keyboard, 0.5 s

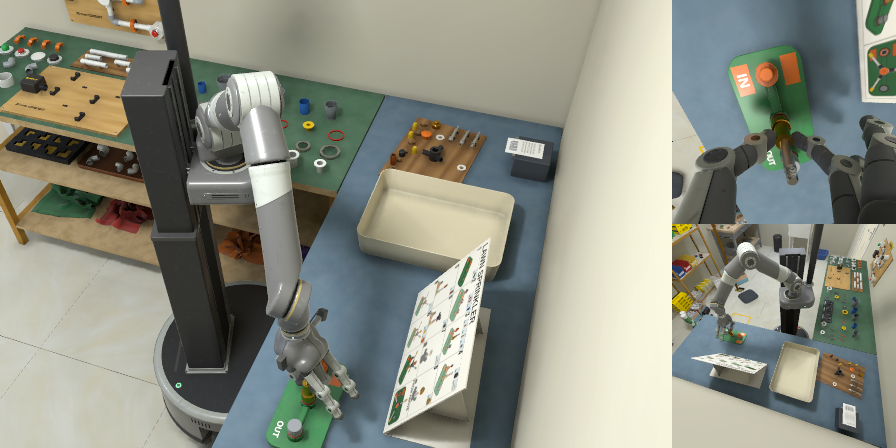R -68 1314 809, 10 99 -7, 81 -12 -57, 16, tips 0 -21 175, 30 105 172, 0 18 178, -30 104 172. Base. Camera 1413, 0 71 70, 100 0 0

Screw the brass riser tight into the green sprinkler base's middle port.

> e58 x14 index 0 -3 2 middle 0 0 -1 ring 0 -6 2
